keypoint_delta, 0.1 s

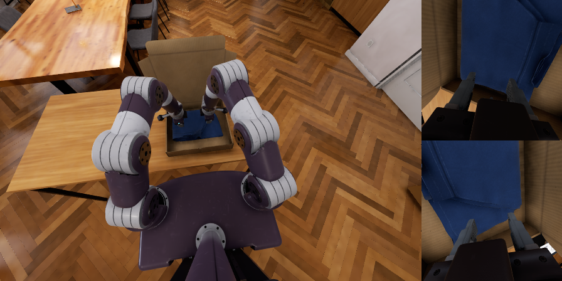R -17 737 544, -4 94 35, -13 -35 93, 60. L -180 738 518, -5 94 33, 12 34 -93, 60. Base. Camera 840, 0 89 46, 100 0 0

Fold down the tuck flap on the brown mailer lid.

R497504507502500499501501499 L497504507501500499501501499 B502500500
